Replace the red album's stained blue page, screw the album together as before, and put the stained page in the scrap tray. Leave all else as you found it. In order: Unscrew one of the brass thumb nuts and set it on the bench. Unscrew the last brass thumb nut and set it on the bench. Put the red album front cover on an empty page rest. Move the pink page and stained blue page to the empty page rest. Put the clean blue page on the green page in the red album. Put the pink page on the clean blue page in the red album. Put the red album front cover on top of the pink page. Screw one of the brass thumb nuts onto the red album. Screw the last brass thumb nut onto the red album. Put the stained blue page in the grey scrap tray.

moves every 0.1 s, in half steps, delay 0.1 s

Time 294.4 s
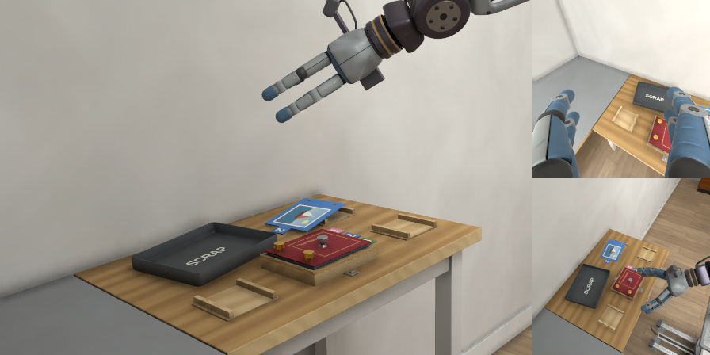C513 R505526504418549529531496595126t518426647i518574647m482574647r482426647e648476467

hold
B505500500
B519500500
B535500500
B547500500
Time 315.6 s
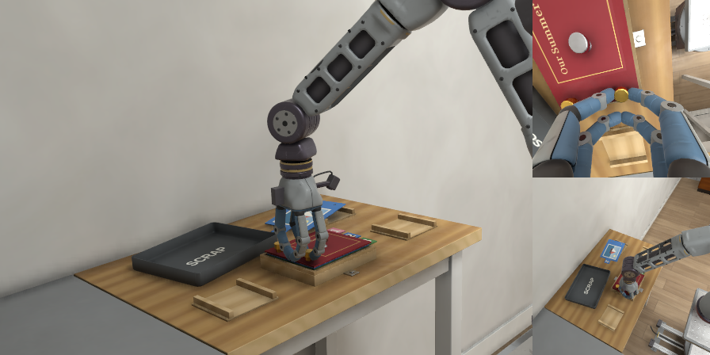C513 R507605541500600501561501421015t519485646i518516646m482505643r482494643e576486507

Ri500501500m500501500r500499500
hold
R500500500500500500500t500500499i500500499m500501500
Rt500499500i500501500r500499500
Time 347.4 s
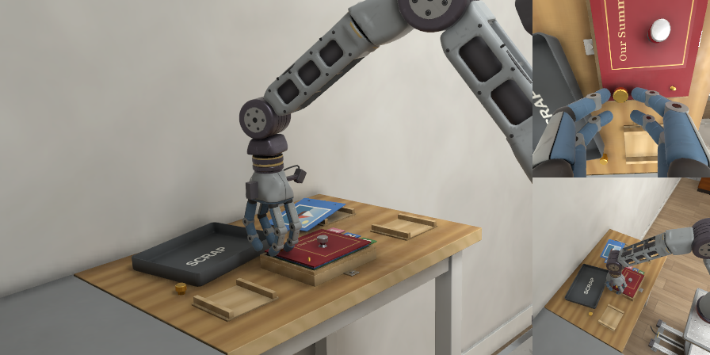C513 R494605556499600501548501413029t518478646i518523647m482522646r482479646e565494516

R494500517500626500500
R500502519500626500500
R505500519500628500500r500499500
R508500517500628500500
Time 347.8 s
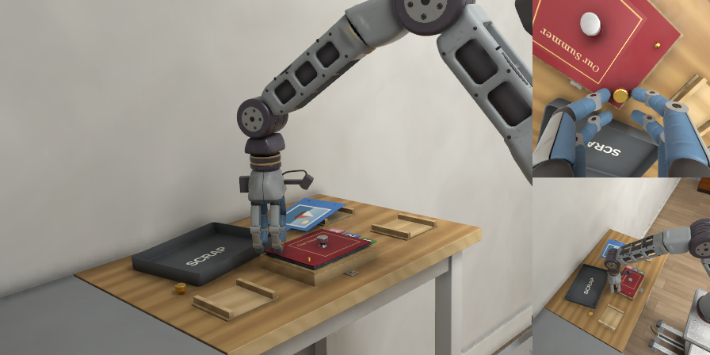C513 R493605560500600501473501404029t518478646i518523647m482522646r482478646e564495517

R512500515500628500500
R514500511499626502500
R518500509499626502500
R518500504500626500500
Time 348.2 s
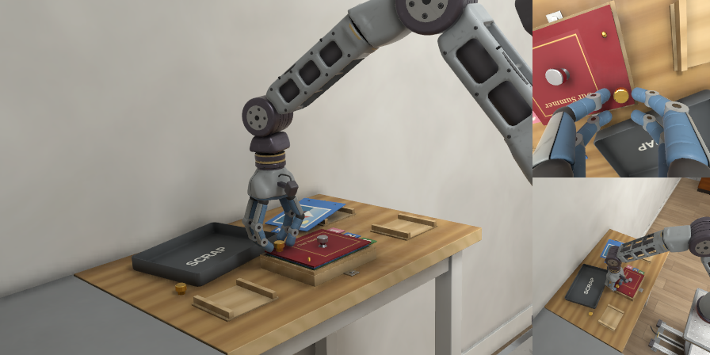C513 R496605562499600501408499461029t518478646i518523647m482522646r482478646e565494519

R518500502500628500500
R518500497500628500500
R519500493500628500500
R516500486500626500500
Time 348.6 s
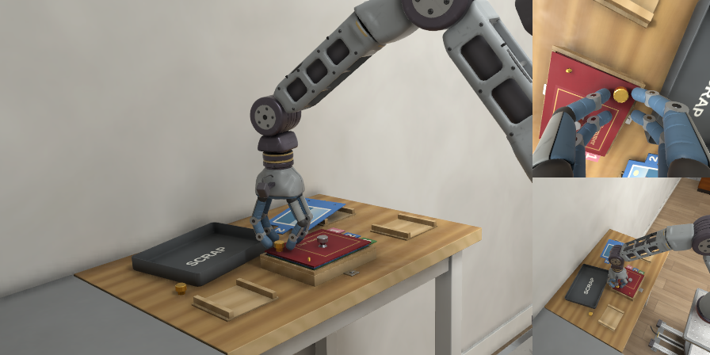C513 R500605563499600501412499548029t518478646i518523647m482522646r482478646e568493518

R512500484500626500500
R508500484499628502500
R504500482499628502500
R500500481500628500500
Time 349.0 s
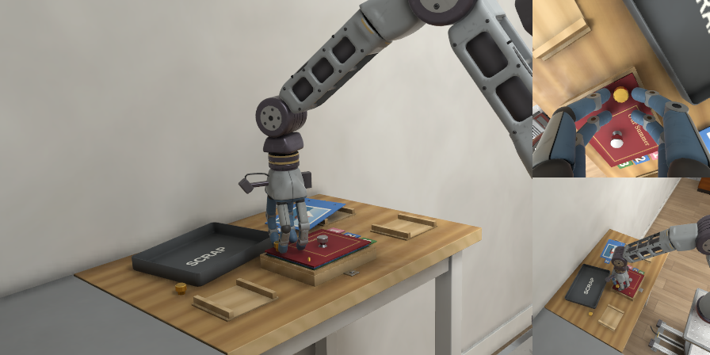C513 R502605559499600501483499598029t518478646i518523647m482522646r482478646e570491517

R495500481498626499500
R492500483498626499500
R489500484500628500500
R486500489500628500500
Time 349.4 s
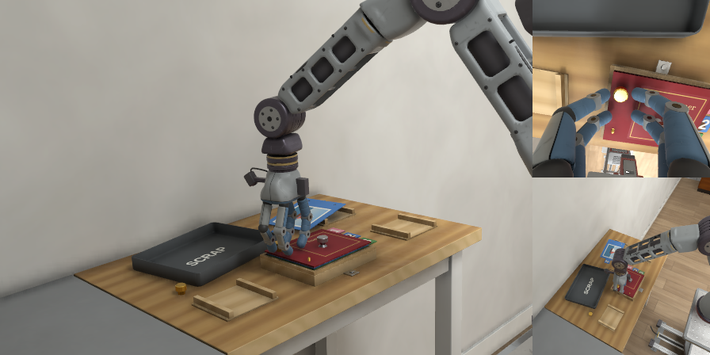C513 R501605556500600501566500575029t518478646i518523647m482522646r482478646e570491515

R484500492500628500500t500501500i500498500m500499500r500501500
R482500496500626500500t500505500i500495500m500496500r500504500
R480500497500618500500r500508500
R488500500500578500500t500505500i500495500m500496500r500504500
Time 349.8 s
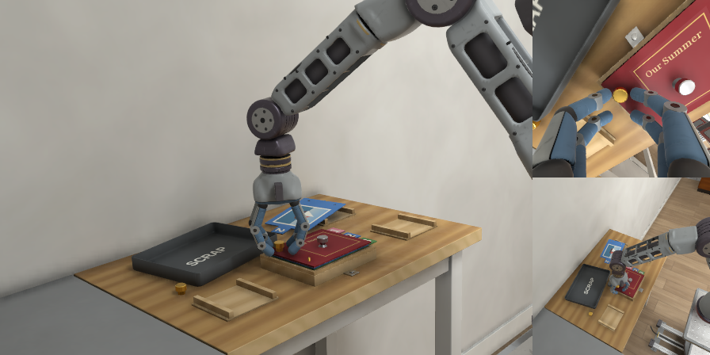C513 R497605554500600501600500496023t518481646i518520647m482520646r482480646e568491514

R494500501500532500500t500505500i500495500m500496500r500504500
Rt500499500i500495500m500496500r500504500
Rt500502499i500498499m500499500r500500501
Rt500512495i500483493m500486494r500514494
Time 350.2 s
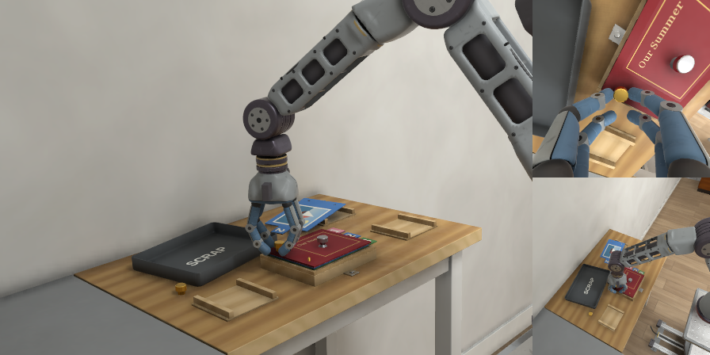C513 R496605554500600501596501472019t518482647i518517647m482516646r482485646e567492515

Rt500522490i500471485m500473486r500526486
R500502500t500526487i500464479m500470482r500531481
Rt500524488i500467481m500479488r500521488
Rt500523489i500468482m500481489r500520489
Rt500522490i500469484m500482490r500518490
Ri500470484m500482491
Rt500521491i500470485m500483492r500517491
R504500500500474500500t500520491i500471486m500484492r500516492
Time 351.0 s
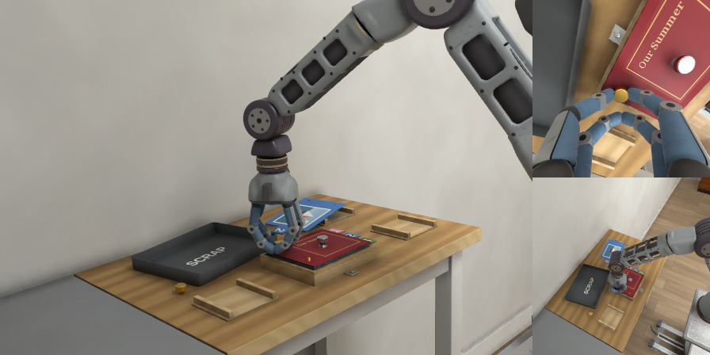C513 R496605554500600501596501473015t518485646i518515646m482505642r482495642e567492515

R512500500500426500500i500472486
R518500502500390500500t500519492i500473487m500486493r500515493
R518502504500376500500t500518492i500474488m500487493r500514493
R518502509500372500500i500475488r500513493
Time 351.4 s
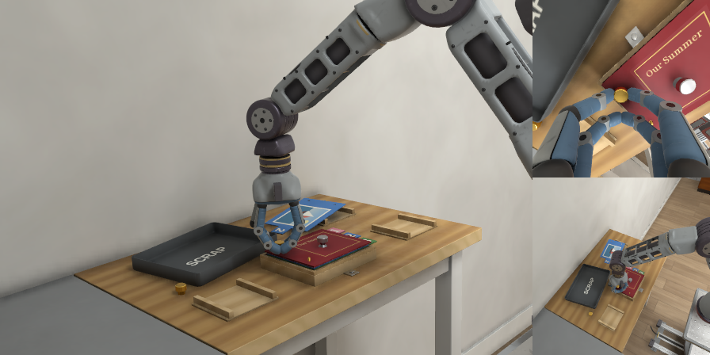C513 R498605554499600501599500516015t518485646i518515646m482505642r482495643e568491514

R516500512500372500500t500517493i500476489m500488494r500512494
R512500515500372500500m500489494
R508502517500374500500t500516493r500511494
R505502519500374500500i500477489
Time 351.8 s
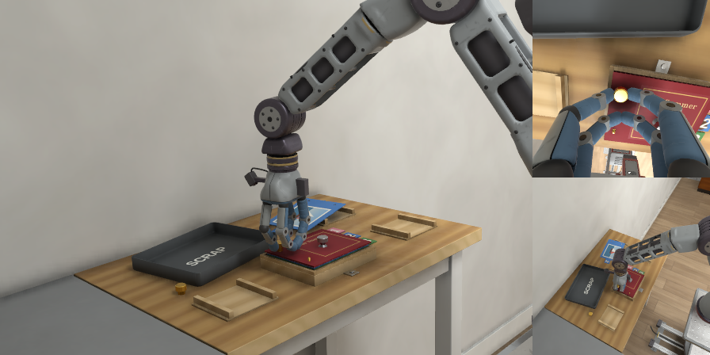C513 R501605556499600501549500587015t518484646i518515646m482506643r482495643e570491515

R500500519502372501500i500477490m500489495
R496500518502372501500
R491500518501372498500
R488500516501372498500
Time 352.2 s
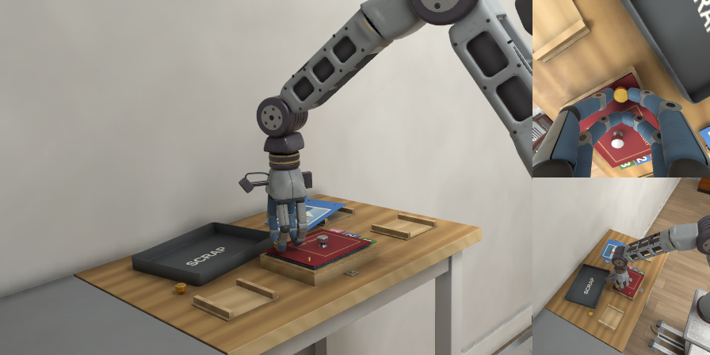C513 R502605560498600501463499593015t519485646i518516646m482506643r482495643e570491517

R485500512500372500500
R483500508502374501500
R482500503502374501500
R479500499503372499500
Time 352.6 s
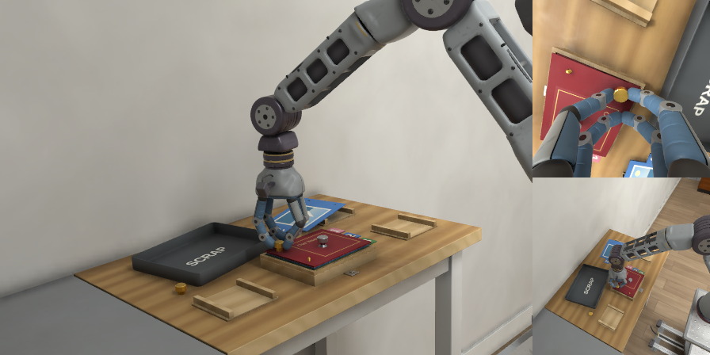C513 R499605563499600501404499529015t519485646i518516646m482506643r482495643e568493519

R482500496501372498500
R482500491501372498500
R484500488500374500500
R488500485500372500500
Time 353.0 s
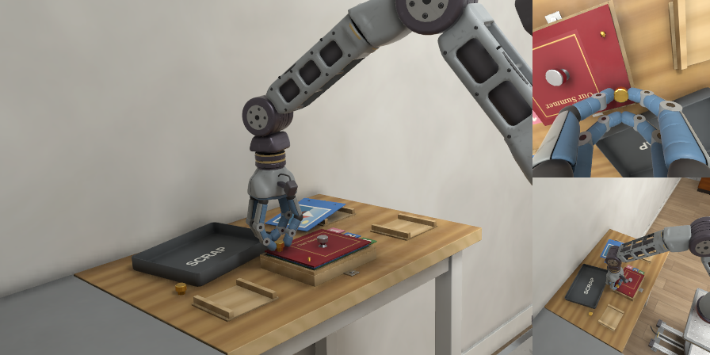C513 R495605562499600501418500443015t519485646i518516647m482506643r482495643e565494519

R492500483500372500500
R495500481500372500500
R501500479500374500500
R504500482502374501500
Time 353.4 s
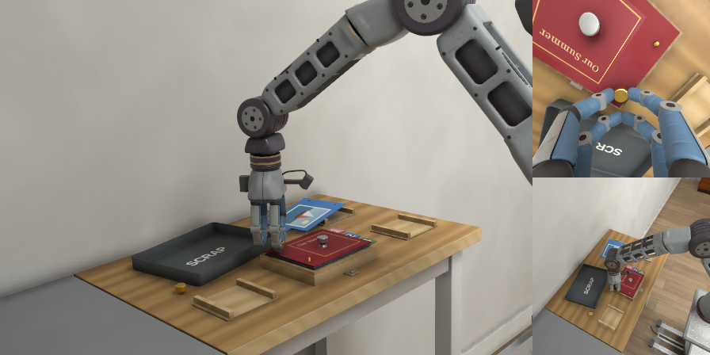C513 R493605559499600501493501400015t519485646i518516647m482506643r482495643e564494517

R508500484502374501500
R508502486500400500500
R506502494501446498500t500515494i500477490m500490495r500510495
hold
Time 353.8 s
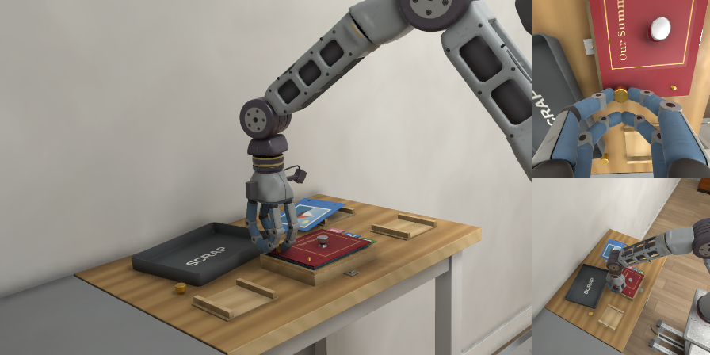C513 R494605555499600501569501428015t519484646i518515646m482506643r482495643e566493515

R500500500
hold
R500498500i500478490
R500494500
R500492500
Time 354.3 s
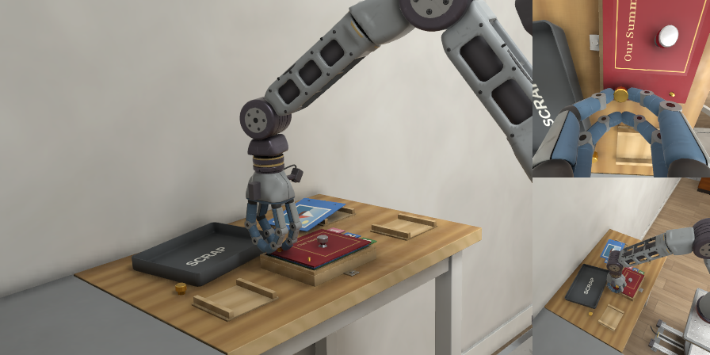C513 R494605555499600501574501433015t519484646i518515646m482506643r482495643e566493515

hold
hold
hold
R510470518500506500500
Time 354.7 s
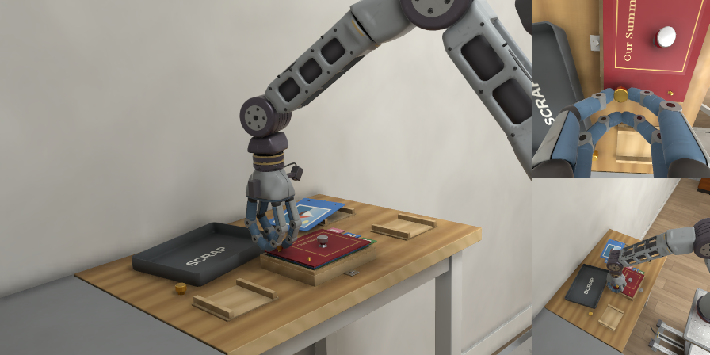C513 R494604555499600501574501433015t519484646i518515646m482506643r482495643e566493515

R524446538499518502500
R540450562499544502500
R551480578500568500500
R556496588498584499500
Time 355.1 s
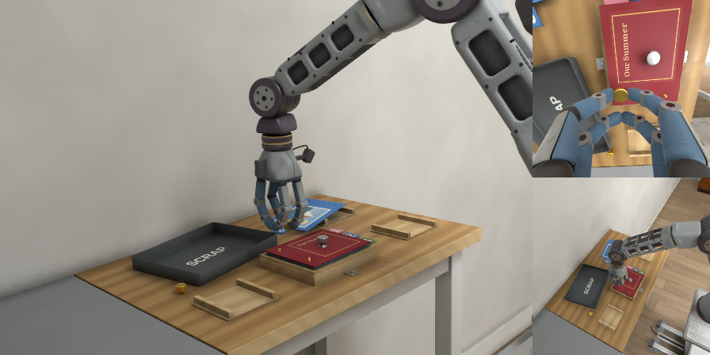C513 R500596564499600501559502419015t519484646i518515646m482506643r482495643e571490516

R555498590500588500500
R555500590500588500500
R556500588500588500500
R556502588500588500500
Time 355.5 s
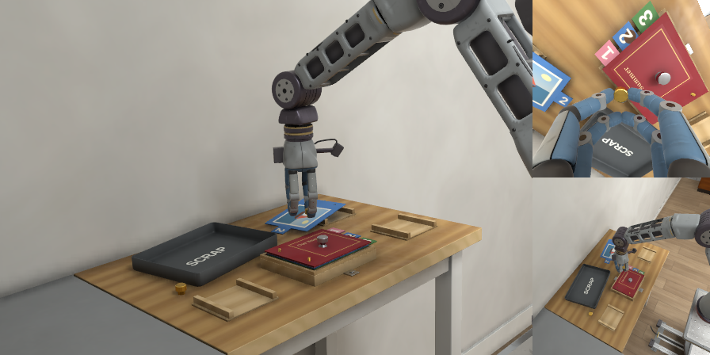C513 R512595583499600501501501400015t519484646i518515646m482506643r482495643e575491524

R556502588500586500500
R554514585500576500500
R549528577500562500500
R540548562500538500500
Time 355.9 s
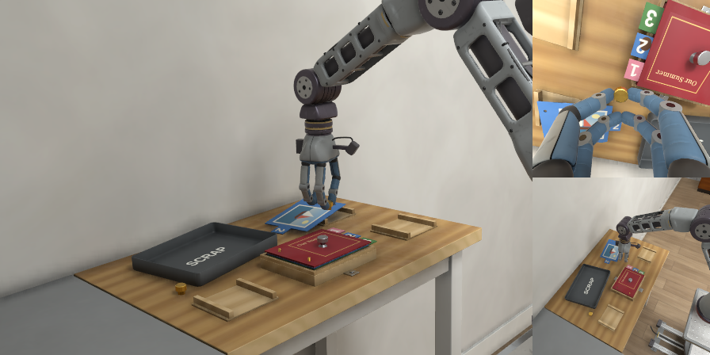C513 R524598602499600501442500418015t519484646i518515646m482506643r482495643e579495535

R529562548500518500500
R521566534
R516558524
R511542513
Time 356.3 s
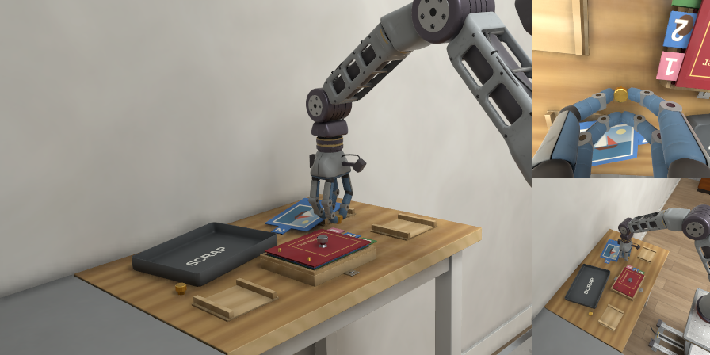C513 R529609610499600501436500423015t519484646i518515646m482506643r482495643e578499541

R504528505
R500512500
hold
hold
